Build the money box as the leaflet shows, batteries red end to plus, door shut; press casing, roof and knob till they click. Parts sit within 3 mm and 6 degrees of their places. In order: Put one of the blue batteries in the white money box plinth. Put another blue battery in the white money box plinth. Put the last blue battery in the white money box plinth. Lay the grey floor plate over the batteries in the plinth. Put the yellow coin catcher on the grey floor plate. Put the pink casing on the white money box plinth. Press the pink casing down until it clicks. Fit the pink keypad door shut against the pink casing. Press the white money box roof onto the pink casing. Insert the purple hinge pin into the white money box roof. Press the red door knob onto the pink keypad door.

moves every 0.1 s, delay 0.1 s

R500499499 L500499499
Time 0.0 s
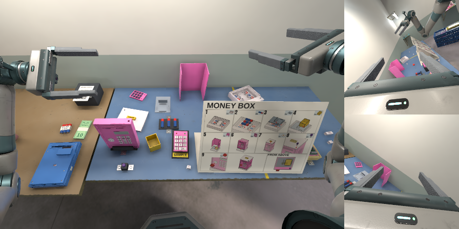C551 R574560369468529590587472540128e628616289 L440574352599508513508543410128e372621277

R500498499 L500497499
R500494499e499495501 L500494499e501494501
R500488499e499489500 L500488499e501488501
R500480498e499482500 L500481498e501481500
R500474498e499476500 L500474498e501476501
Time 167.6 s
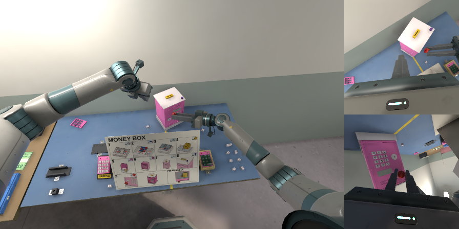C551 R501674387413529540451453427026e598640285 L469644393516589543594499466000e387592313

R493527495462516528500 L554527529504513499500
R493527495464515528500 L543529523503510499500
R493527497468513525500 L528528515503506499500
R493525498474510521500e466512494 L516525509
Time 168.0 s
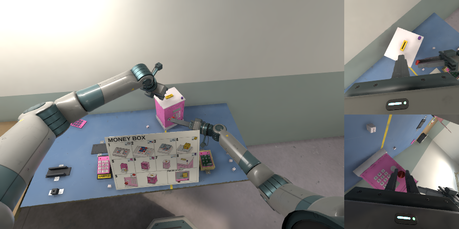C551 R498683386413519545463414464026e589646279 L486653402523587543588500453000e403596319

R493521499482506515500e471508499 L506519504
R494515499489504509500e478505502 L502514501
R496509500494502504500 L499508500
L499506499
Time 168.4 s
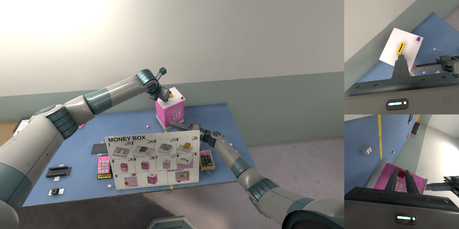C551 R497690386413513548477404485026e580650278 L490659404524586544587500451000e408599320

L499507499
R500500501
hold
L499507499499500500500
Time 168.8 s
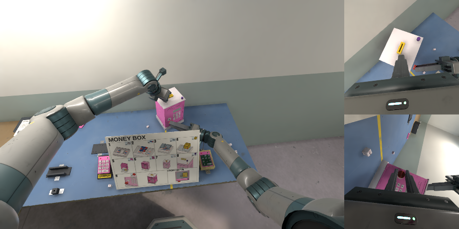C551 R496691386414514548477404487027e579650279 L490659405525586544587500451000e408599320

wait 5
R500500500
hold
hold
hold
hold
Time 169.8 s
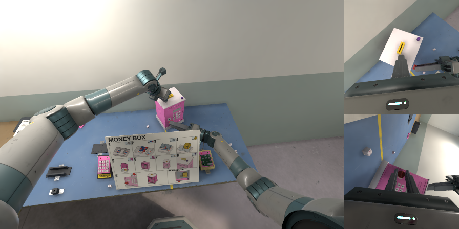C551 R496691387414514548477404487027e579650279 L490659405525586544587500451000e408599320

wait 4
R499499502
R498499504
R496499507500500501500
R495499509
R495499510
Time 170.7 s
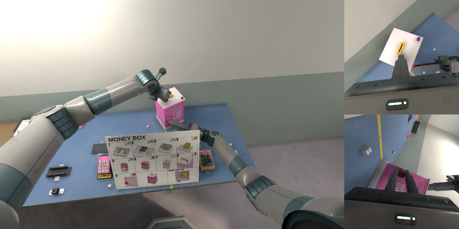C551 R496691388413513548478403487027e578649280 L490659405525586544587500451000e408599320

R495499509
R496500506
R498500504
hold
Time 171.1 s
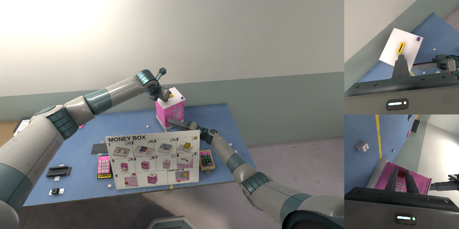C551 R494691391413513548478403487027e575648283 L490659405525586544587500451000e408599320

R499499501
hold
hold
R498499502
hold
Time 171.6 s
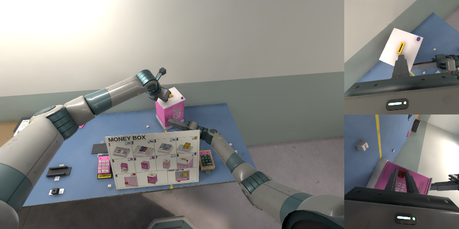C551 R494691391413513548478403487027e575648284 L490659405525586544587500451000e408599320

R497499504 L500508498
R496499505 L500509498
R495499507 L501511497
R494499508
R494499509 L502512494
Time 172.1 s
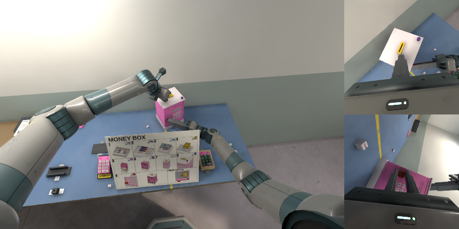C551 R494691392413513548478403487027e574648285 L489659406524586545587501451000e408599320

R493499509
hold
hold
R495499507500501499500
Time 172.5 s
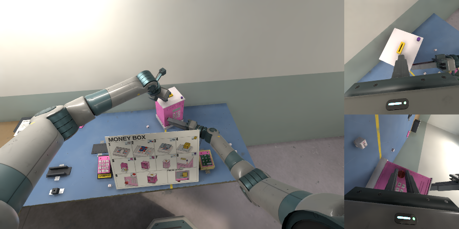C551 R493691393413513548478403486027e573647287 L489659406524585546587502451000e408600320

R495499507 L502513493
hold
hold
R498499504
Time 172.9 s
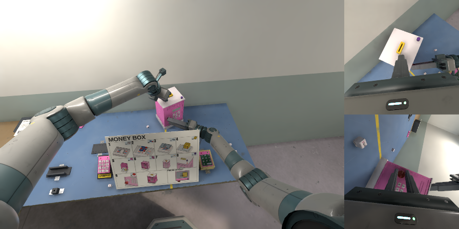C551 R493691393413513548478403486026e573647287 L489659406524585546587502451000e408600320

R500499501500500500500
R501499501
R501499501500500501514
hold
R500500500500500500500
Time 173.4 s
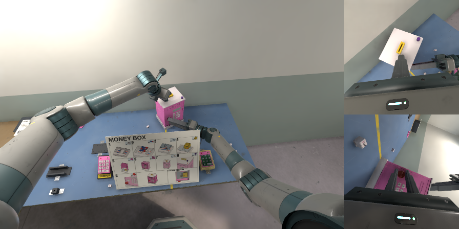C551 R494691393413513548478403486035e574647286 L490659405524585546587501451000e408600320

hold
hold
R502499497
R504499494 L501512495
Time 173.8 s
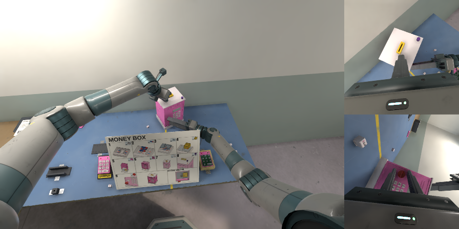C551 R494691393413513548478403486040e574647286 L490659405525585546587501451000e408600320

R509499487 L500506498499500501500
R514498480500500500505 L500499500501500501500
R523496472 L500496500
R530491466501500500507e532506465 L500492499500500500510
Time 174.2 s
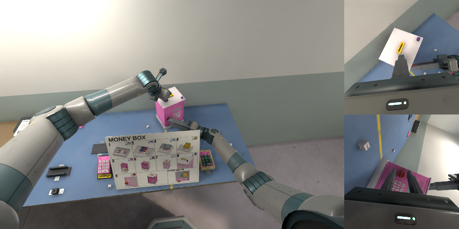C551 R496691389413513548478403487046e578648282 L490659405524585546587502451000e408599319

R538487461 L498484498500499500507
R542484459501500501506 L494476495500499500517
R542484462 L487469490e483484502
R538485466 L480465485500500500522
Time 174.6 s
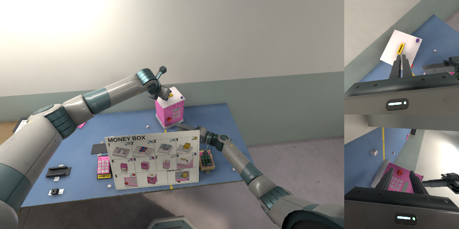C551 R507688378413514548477404486059e590650269 L489655404523585547588502452017e407598319

R529488475 L471462478
R520491482 L465461474500500500516
R510495490500499500500 L464464473
L467469474499500500505
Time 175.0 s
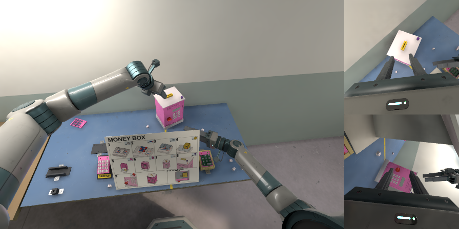C551 R518684369413513548478403486059e601648259 L481643399523585547588503452055e396592318

L474476480
L482483486
L490490492
hold
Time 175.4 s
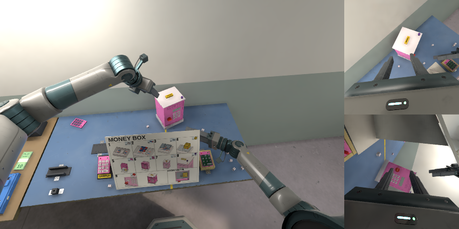C551 R519683368413513548478403486059e603647259 L472635392523585547588502452060e386588315

hold
hold
R500499498
hold
hold
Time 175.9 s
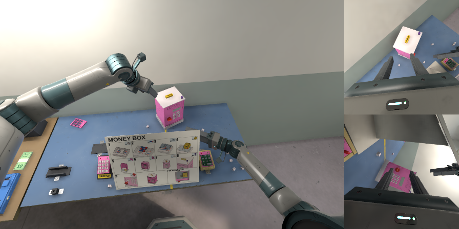C551 R519684368413513548478403486059e602647259 L471634392523585546588502452060e385587314

R500499499
hold
hold
hold
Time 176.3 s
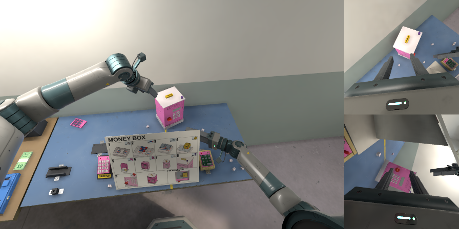C551 R519683368413513548478403486059e602647258 L471634392523585546588502452060e385587314

hold
hold
hold
